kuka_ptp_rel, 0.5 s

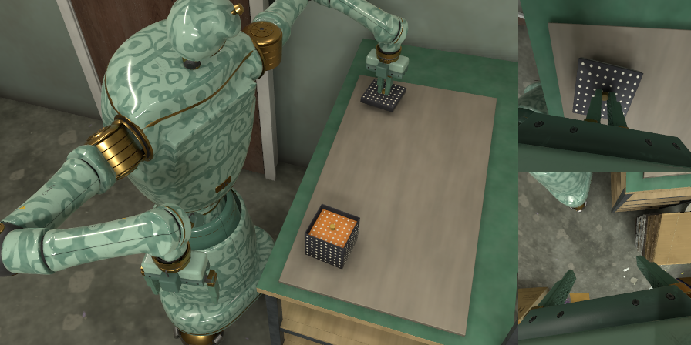R joints 141 74 -112 123 -114 118 -111, 418 -339 190, 0 1 -100, 87 50 1, 110. L joints 100 112 -94 117 116 -97 -45, 306 548 57, 1 1 -100, 98 18 1, 11. Torso joints 207. Camera 927 -596 1121, -48 46 -74, 74 67 -7

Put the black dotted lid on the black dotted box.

R: PTP_REL {A1 0.07, A2 0.07, A3 0.02, A4 0.10, A5 -0.02, A6 0.07, A7 0.01}
L: PTP_REL {A1 -4.58, A2 -12.48, A3 11.96, A4 4.25, A5 7.00, A6 -8.57, A7 21.14}
L: GRIP(7.1)
